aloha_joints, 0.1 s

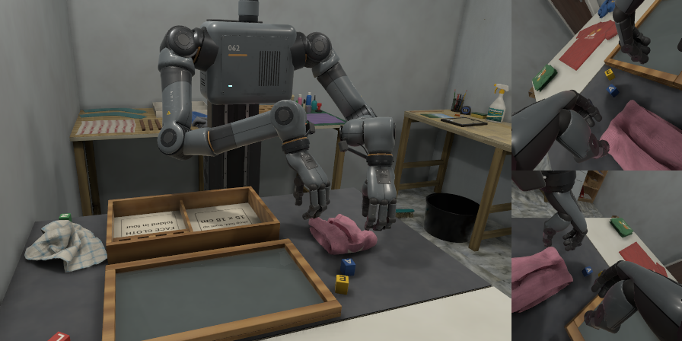R joints 28 13 -41 103 15 -89 31, 533 9 138, -16 -7 -98, 91 37 -17, 35, tips 17 21 124, 26 72 125, 6 72 125, -15 73 121. L joints 19 36 -31 106 31 -77 25, 556 176 93, -19 5 -98, -94 28 20, 35, tips 17 -21 124, 26 -73 125, 6 -73 124, -15 -73 121. Torso joints 727. Base. Camera 1278 -391 541, -88 31 -36, 32 95 4
[0.339, 0.629, -0.546, 1.854, 0.549, -1.351, 0.432, 0.37, 0.017, -0.021, 0.124, 0.026, -0.073, 0.125, 0.006, -0.073, 0.124, -0.015, -0.073, 0.121, 0.487, 0.224, -0.720, 1.801, 0.269, -1.559, 0.547, 0.36, 0.017, 0.021, 0.124, 0.026, 0.072, 0.125, 0.006, 0.072, 0.125, -0.015, 0.073, 0.121, 0.727, 0.000, 0.000, 0.000]

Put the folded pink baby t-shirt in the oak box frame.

[0.336, 0.675, -0.542, 1.859, 0.617, -1.318, 0.356, 0.37, 0.017, -0.020, 0.123, 0.026, -0.073, 0.125, 0.006, -0.073, 0.124, -0.015, -0.073, 0.121, 0.568, 0.215, -0.816, 1.677, 0.323, -1.471, 0.606, 0.36, 0.017, 0.021, 0.124, 0.026, 0.072, 0.125, 0.006, 0.072, 0.125, -0.015, 0.073, 0.121, 0.727, 0.000, 0.000, 0.000]
